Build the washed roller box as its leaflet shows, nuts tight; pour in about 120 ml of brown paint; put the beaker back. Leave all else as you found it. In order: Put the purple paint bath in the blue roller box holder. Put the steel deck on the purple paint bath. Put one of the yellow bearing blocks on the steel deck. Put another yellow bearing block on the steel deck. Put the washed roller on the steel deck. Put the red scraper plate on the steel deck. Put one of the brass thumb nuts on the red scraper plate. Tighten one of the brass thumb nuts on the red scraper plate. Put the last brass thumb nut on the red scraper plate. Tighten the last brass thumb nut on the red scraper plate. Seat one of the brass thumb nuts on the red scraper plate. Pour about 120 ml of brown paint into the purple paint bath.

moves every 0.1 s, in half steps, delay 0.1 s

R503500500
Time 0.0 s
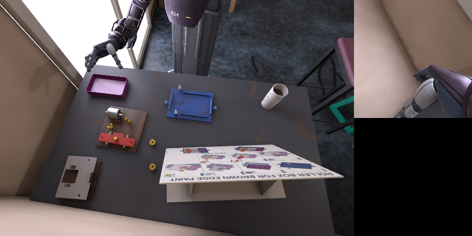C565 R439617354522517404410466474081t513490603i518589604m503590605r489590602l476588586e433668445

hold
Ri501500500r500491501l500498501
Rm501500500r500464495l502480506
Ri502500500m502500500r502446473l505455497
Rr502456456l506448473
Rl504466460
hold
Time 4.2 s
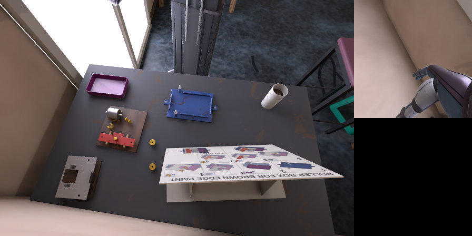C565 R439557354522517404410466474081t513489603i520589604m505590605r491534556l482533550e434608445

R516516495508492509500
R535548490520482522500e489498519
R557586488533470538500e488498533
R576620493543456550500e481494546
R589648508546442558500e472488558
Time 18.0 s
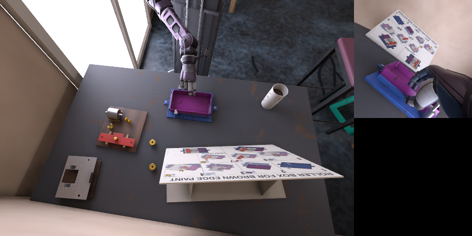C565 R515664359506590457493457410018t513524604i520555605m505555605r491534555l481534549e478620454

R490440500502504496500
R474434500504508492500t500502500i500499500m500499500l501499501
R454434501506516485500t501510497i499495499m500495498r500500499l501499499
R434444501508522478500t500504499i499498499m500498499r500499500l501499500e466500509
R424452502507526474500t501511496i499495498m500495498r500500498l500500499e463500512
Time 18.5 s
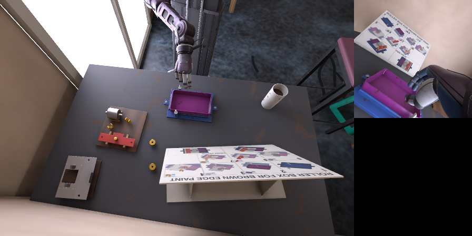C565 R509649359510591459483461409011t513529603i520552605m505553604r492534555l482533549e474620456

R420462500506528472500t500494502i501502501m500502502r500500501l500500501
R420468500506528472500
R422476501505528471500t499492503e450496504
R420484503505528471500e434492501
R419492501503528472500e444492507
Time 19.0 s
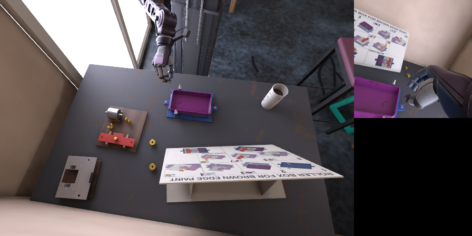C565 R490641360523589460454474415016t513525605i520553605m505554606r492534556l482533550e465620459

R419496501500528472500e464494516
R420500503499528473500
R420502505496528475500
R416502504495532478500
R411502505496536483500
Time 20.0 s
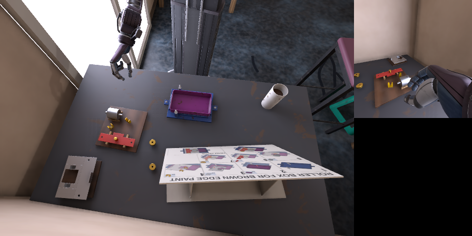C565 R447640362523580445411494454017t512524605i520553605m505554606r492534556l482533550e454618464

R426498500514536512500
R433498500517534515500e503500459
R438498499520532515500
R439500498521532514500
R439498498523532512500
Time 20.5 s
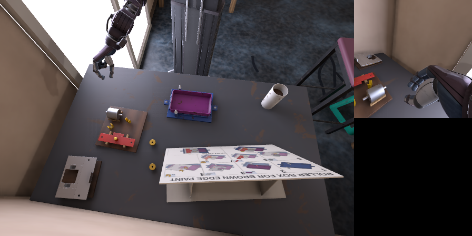C565 R428640362499588453402489481017t512524605i520553605m505554606r492534556l482533550e456618455

R439500498523532510500e507494438
R438502499523532510500e529494431
R439510498525532508500e542492425
R442516498526532507500e537484422
R441522496526530507500e517476422
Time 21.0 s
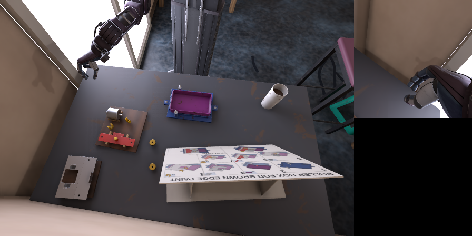C565 R412641362482595474402483505017t512524605i520553605m505554606r492534556l482533550e460617440

R439528498526530507500e498470424
R438534499523530507500e481464425
R439542498524530504500
R446540497521526504500
R460534499517520505500e467452437
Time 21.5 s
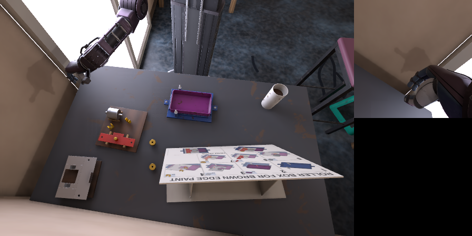C565 R396650363475597501406476525017t512524605i520553605m505554606r492534556l482533550e459609421

R477522500510512502500e483464457
hold
hold
hold
hold
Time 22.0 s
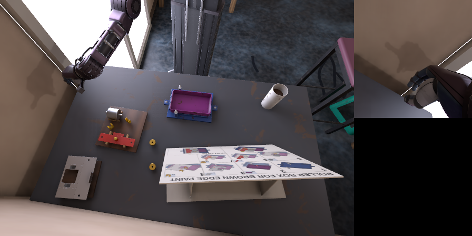C565 R391654363474596508409473531017t512524605i520553605m505554606r492534556l482533550e454601412

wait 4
R503496503
hold
hold
R503500500
hold
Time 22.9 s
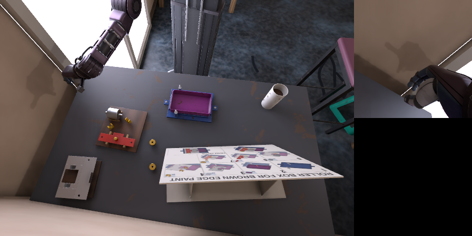C565 R391653363474596508409473531017t512524605i520553605m505554606r492534556l482533550e454602412

B506502504
B517506510
B529510517
B540514523
B549517529
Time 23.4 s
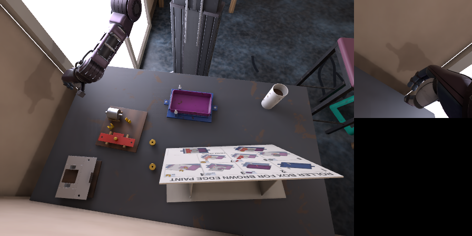C565 R394653355474596507408473529017t512524605i520553605m505554606r492534556l482533550e455602404

B556520533
B559521535
B561522536
B560521535
B556520533
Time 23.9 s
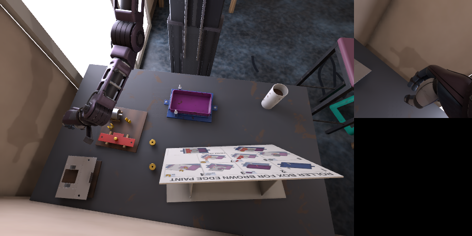C565 R407654309473596504405473517017t512524605i520553605m505554606r492534556l482533550e462602367

B550518529
B541515525
B531510518
B520506512
hold
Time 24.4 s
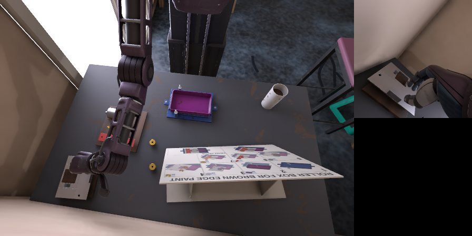C565 R422654272473596502404473508017t512524605i520553605m505554606r492534556l482533550e471602336

hold
hold
hold
hold
hold
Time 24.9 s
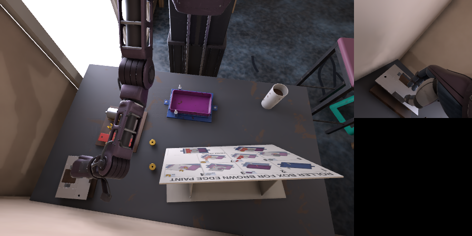C565 R423653271473596501404473507017t512524605i520553605m505554606r492534556l482533550e472602334

hold
hold
R501500502
R499510498
R496520495
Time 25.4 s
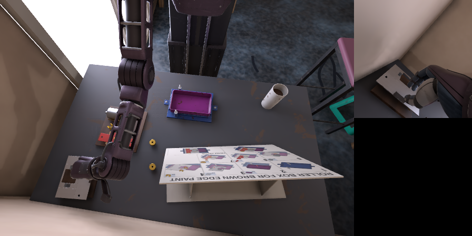C565 R423654270473596502404473507017t512524605i520553605m505554606r492534556l482533550e471601333

R496526495
R499528498
R500528500
R501524502
R501514502
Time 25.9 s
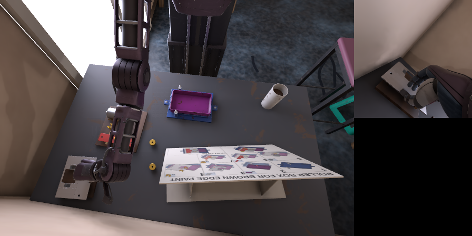C565 R422660269473596502404473507017t512524605i520553605m505554606r492534556l482533550e469597329

R503504500
hold
hold
Rt500507500i500495500m500494500
hold
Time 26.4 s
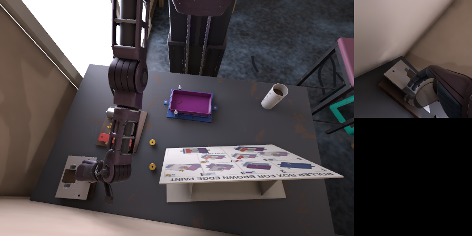C565 R422662269473596502404473507016t512525605i520553605m505554606r492534556l482533550e468595327

Rt500507500i499495500m500494500
Rt500506500i499495500m500494500
Rt500501500i500495500m500494500
Rt500500499i500494500m500495499
R501496502t501511496i499496498m499495497r500500499
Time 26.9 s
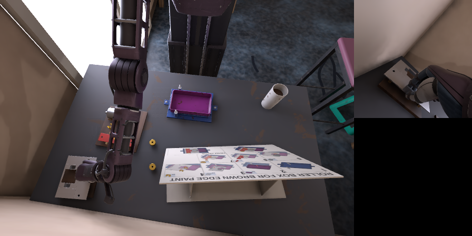C565 R422662269473596502404473507002t512531605i520546606m506545606r492534556l482533550e468595327

R503488500t503529487i497489495m499489493r500500498l500500498
R504474502t506541474i496483489m498483487r500500497l501500498
R501458502t507542470i495480488m497480485
R503448503t507540471i495479487m496478485r500500498l501501498
R501452502t507538473i495477487m497477484r500500498
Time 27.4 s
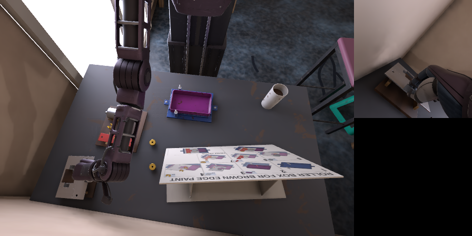C565 R422657269473596502404473507000t512537603i520546605m506546606r492534553l483533548e470599331

R501460502m497476483r500500498l500500498
R501476502t508537474m497475482r500500498l500500498
hold
Rr500500498l500500498
hold
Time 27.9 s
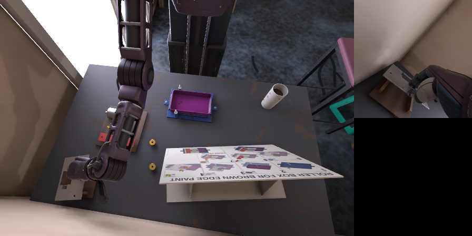C565 R422651269474596502404473507000t512537603i520545605m506546606r492534550l482534545e471601333

R503496500500500503500
Rm497475481r500501498l500501499
hold
hold
R503490503
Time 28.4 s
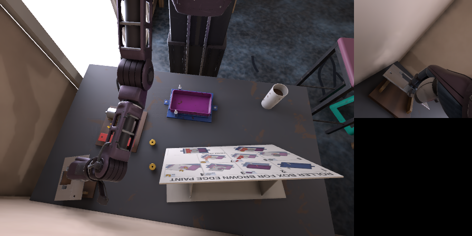C565 R422651269473596502404473507000t512537603i520545605m506546606r492534548l482534543e471601333

R503478503e500484500
R503462503e500464500
R503446503e502450499
R503438503e501450502
R504438502e500452500
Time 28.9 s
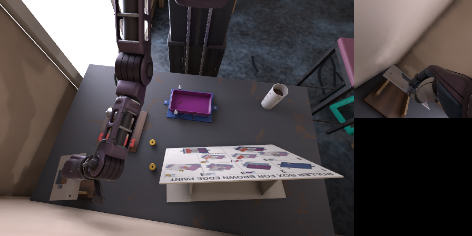C565 R422643269473596502404473507000t512537603i520545605m506546606r492534548l482534543e471596333

R503446500e500452500
R501456502t508536475m497474480r500501499l500501499e499452498
R503474503e497462497
hold
hold
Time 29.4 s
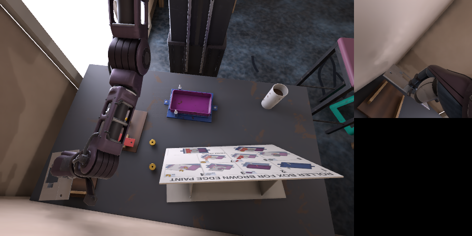C565 R422634269473596502404473507000t512537603i520545605m506546606r492535547l482535542e471584333

hold
hold
hold
R514494512500490503500
R526494523499478506500e511544555
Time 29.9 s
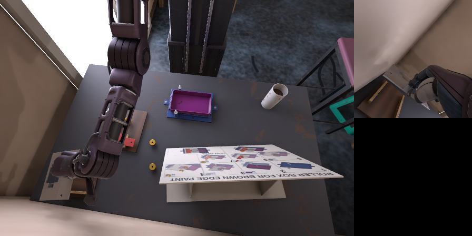C565 R422634269473596502404473507000t512537603i520545605m506546606r492535547l482535542e471584333

R538494534499468506500e508556581
R543492537499464506500e506552587
R546494538499462506500e512546588
R546494538499462506500t509536476m497473479r499501500e519538585
R539494533498468504500e518528573
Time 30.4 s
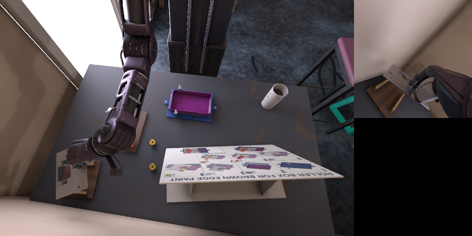C565 R431633277470595493407469480000t512537603i520545605m506546606r492535547l482535542e474595351

R533494528498474504500
R521496517500484503500
hold
hold
hold
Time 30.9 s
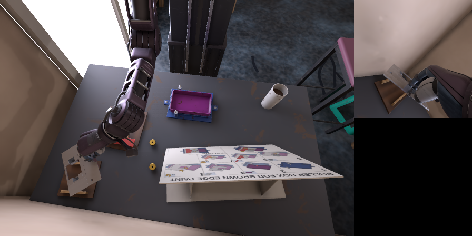C565 R436632281470595488412468465000t512536603i520545605m505546606r491536547l482535542e476600363

hold
B500496500
B500485500
B501471500
B502459499
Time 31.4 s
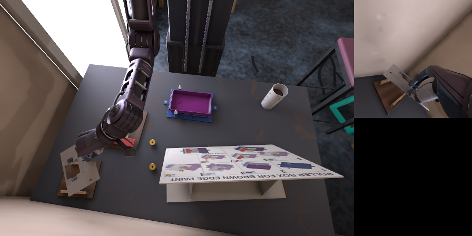C565 R434632281470595489412468465000t512536603i520545605m506546606r491536547l482535542e474600363

B502454499
B501456499
R501496502498500501500 B501465500
R511494501t508536477m497473478 B501479500
hold
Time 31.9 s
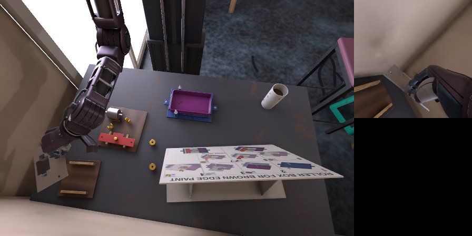C565 R410633284471595488412468466000t512536603i520545605m505546606r491536547l482535542e453600366

hold
hold
hold
hold
hold
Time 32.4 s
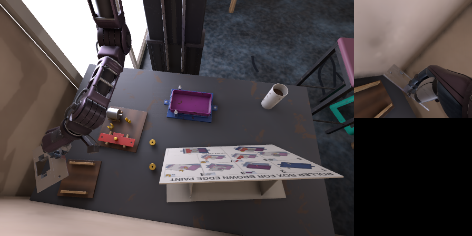C565 R411632284470595488412468466000t512536604i520545605m506546606r491536547l482535542e451600366

hold
hold
R517496512500488503500
R527494524498478504500
R536494535498468504500
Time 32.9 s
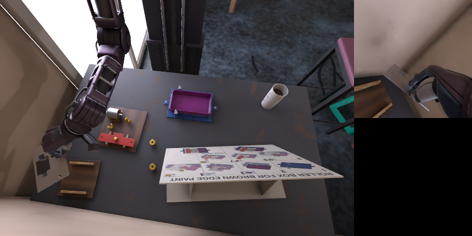C565 R412632285470595487414468461000t512536604i520545605m506546606r491536547l482535542e451600367

R541492539497464505500m497473477
R547494539497460505500e467506580
R547494539495460504500e445500578
R544494539497460503500e432492572
R544496539497460503500e441488568
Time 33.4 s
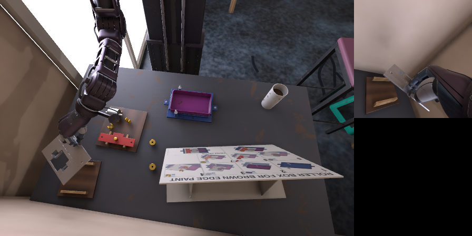C565 R423631294473593476431464437000t512536604i520545605m505545606r491536547l482535542e445602386

R546496538497458503500
R547496539495458504500
R546496538495460504500
R544498539495460504500
R546500538496460501500
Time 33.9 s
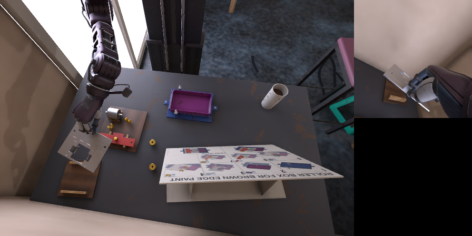C565 R433631302481592466454461420000t512536604i520545605m505545606r491536547l482535542e433598401

R544500539496460501500
R546500538496460501500
R544500536496460501500
R544502536496458501500
R543504537494458499500
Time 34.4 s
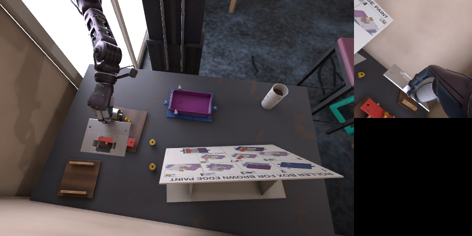C565 R444631311493591459484458410000t512536604i520545605m505545606r491536547l482535542e423592411

R543504537494460499500
R543504535494460499500
R543504535494460499500
R543506535496460498500m497473476
R544508536496460498500
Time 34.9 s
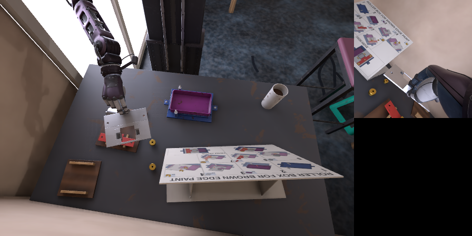C565 R456633321509589456519455413000t512536604i520545605m505545606r491536547l482535542e413586415

R543508535496460498500
R543508535496460498500
R543508535496458498500
R545510533497458497500
R543512532497460497500
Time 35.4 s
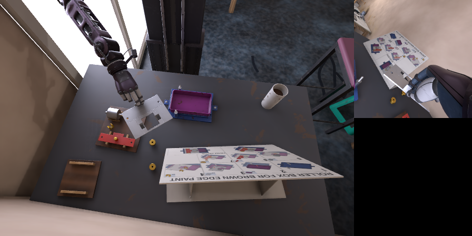C565 R467635330525588459547452426000t512536604i520545605m505545606r491536547l482535542e406581412

R543514532497460497500
R545518533497460497500
R543522535497460497500
R545526533499458496500
R543530532499458496500
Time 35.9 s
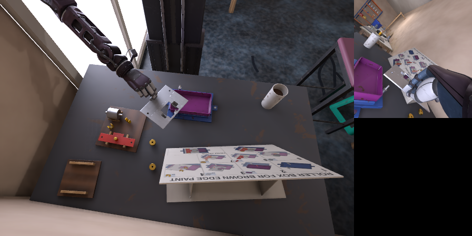C565 R478640339539586469568450446000t512536604i520545605m505545606r491536547l482535542e401581403

R542534530499460496500
R542538530498462494500e521524462
R541540529499464496500e528526467
R534534524497470497500e526524472
R525526516499478498500
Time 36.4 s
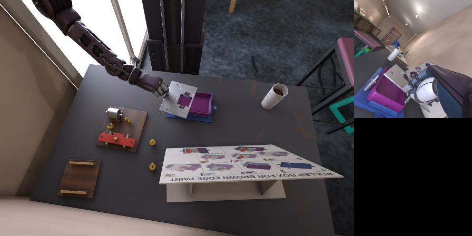C565 R487648347550585482579447469000t512536604i520545605m505545606r491536547l482535542e404585392

R516516510499486498500
R509510505502492499500
hold
R503500500500498500500
R503498500
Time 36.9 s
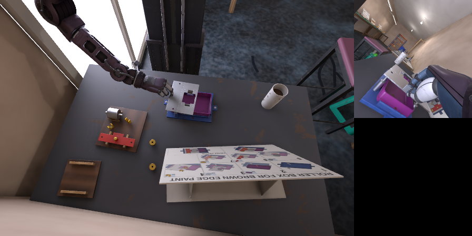C565 R491653350552584488582446479000t512536604i520545605m505545605r491536547l482535542e406588387

R503498500500500497500
hold
hold
hold
hold
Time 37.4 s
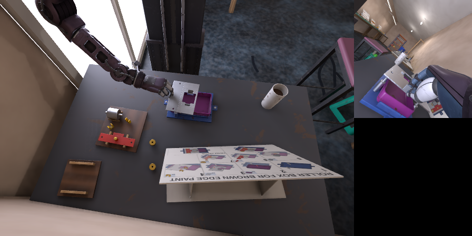C565 R491653350553584488581446479000t512536604i520545605m505545606r491536547l482535542e407588388

R502498499
hold
R500498497499500498500
hold
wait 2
R506498498500494503500
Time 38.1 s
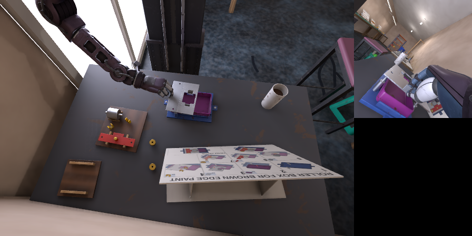C565 R491653350553584487581446479000t512536604i520545605m505545605r491536547l482535542e407588388

R509498498499490506500
R507496497499488506500
R506496498499488506500
R503498497500492503500
hold
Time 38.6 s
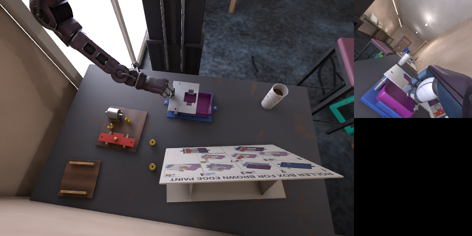C565 R492653349550586491585450486000t512536604i520545605m505545605r491536547l482535542e406587381

hold
hold
R501500502
R501504502
R501510502
